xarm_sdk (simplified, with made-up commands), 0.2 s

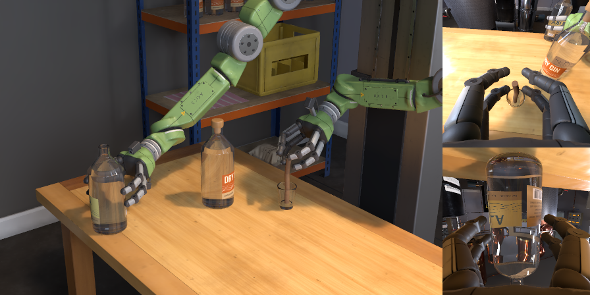R 727 -163 96, 90 35 -26, -36 93 0, 97, tips 18 -58 147, 18 55 146, -18 55 146, -18 -55 146. L 326 20 136, 86 6 -50, 7 -100 0, 19, tips 18 16 147, 18 -19 147, -18 -19 147, -18 19 147. Camera 1359 1101 782, -56 -73 -38, -79 61 0
right.set_servo_cartesian([727.2, -163.4, 95.8, -179.7, 75.1, -158.4])
right.set_gripper_position(653)
right.move_thumb(18.4, -58.0, 146.5)
right.move_index(18.4, 55.0, 146.5)
right.move_middle(-18.4, 55.0, 146.5)
right.move_ring(-18.4, -55.2, 146.5)
left.set_servo_cartesian([326.0, 20.4, 136.2, -179.9, -59.8, 4.0])
left.set_gripper_position(128)
left.move_thumb(18.4, 16.2, 146.8)
left.move_index(18.4, -18.7, 146.8)
left.move_middle(-18.4, -18.7, 146.8)
left.move_ring(-18.4, 18.7, 146.8)

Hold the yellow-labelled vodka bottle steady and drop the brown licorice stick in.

right.set_servo_cartesian([730.9, -161.7, 94.3, -179.6, 74.8, -158.3])
right.set_gripper_position(602)
right.move_thumb(18.4, -54.0, 146.5)
right.move_index(18.4, 50.0, 146.5)
right.move_middle(-18.4, 50.0, 146.5)
right.move_ring(-18.4, -50.2, 146.5)
left.set_servo_cartesian([328.4, 20.1, 134.8, -180.1, -59.8, 4.0])
left.set_gripper_position(59)
left.move_thumb(18.4, 10.3, 146.8)
left.move_index(18.4, -12.7, 146.8)
left.move_middle(-18.4, -12.7, 146.8)
left.move_ring(-18.4, 12.7, 146.8)
